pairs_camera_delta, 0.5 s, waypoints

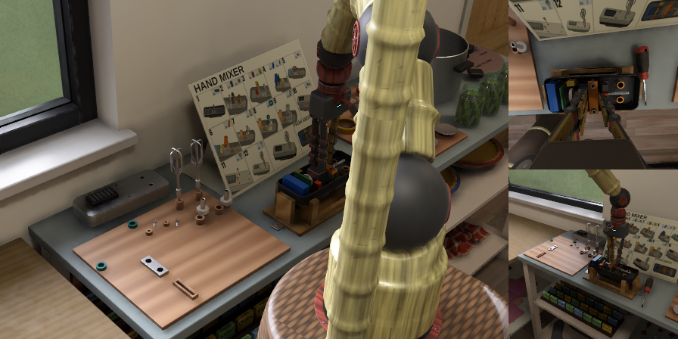R 166 -30 1704, -4 84 55, 71 -36 60, 25. Base. Camera 1038, 5 -84 -55

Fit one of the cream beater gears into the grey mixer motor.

position x=-83 y=-6 z=-23 rotation rx=+0.3 ry=-4.5 rz=-3.0 | base forward=+0 left=+0 turn_left=+0.0
